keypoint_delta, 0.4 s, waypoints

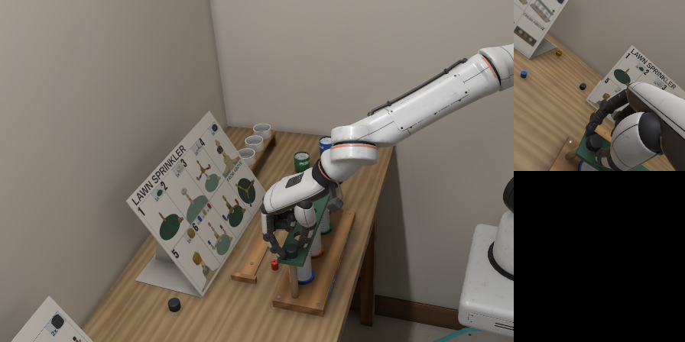R -9 865 957, 0 100 1, -95 0 30, 6, tips 2 47 176, 41 84 178, 10 63 99, -14 59 88, -31 57 79. Base. Camera 1046, -5 57 82, 100 9 0

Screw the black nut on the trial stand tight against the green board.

R499499500496501502507501499t513512499i492487497m500500498r500500500l500500499 B500500500
